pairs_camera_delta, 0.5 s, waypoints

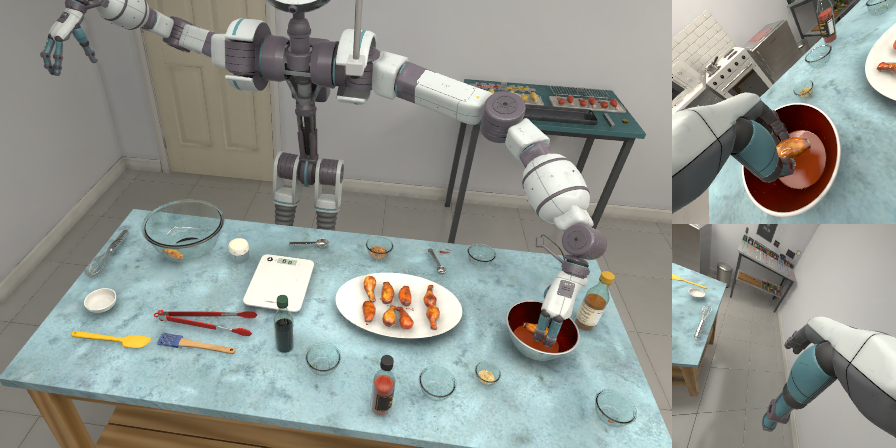R -877 -537 1664, -3 80 60, -54 49 -68, 119, tips 21 -14 152, 30 130 154, 6 130 155. L 542 277 1295, -3 79 62, 44 -54 72, 31, tips 22 -31 153, 30 -84 154, 6 -80 154. Base. Camera 1060, 3 -79 -61

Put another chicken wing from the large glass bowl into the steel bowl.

R: position x=+0 y=-1 z=+1 rotation rx=-0.1 ry=+0.0 rz=+0.0 thumb thumb_x=+0 thumb_y=+0 thumb_z=+0 index index_x=+0 index_y=+0 index_z=+0 middle middle_x=+0 middle_y=+0 middle_z=+0 | L: position x=-2 y=+28 z=+23 rotation rx=-0.1 ry=-0.2 rz=-0.4 grip=-15 thumb thumb_x=+0 thumb_y=-7 thumb_z=-1 index index_x=+0 index_y=+5 index_z=-1 middle middle_x=-1 middle_y=+3 middle_z=-1 | base forward=+0 left=+0 turn_left=+0.0
